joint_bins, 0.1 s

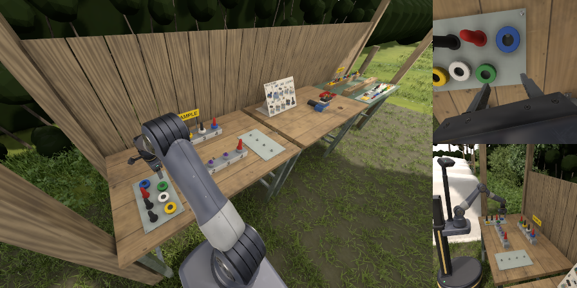R joints -12 52 68 0 60 -89, 594 114 930, -1 0 -100, 98 19 -1, 68. Torso joints 546. Base. Camera 12 108 1579, 62 -41 -67, -55 -84 0

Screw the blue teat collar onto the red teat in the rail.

122 133 122 128 129 129 157 128 128 128 128
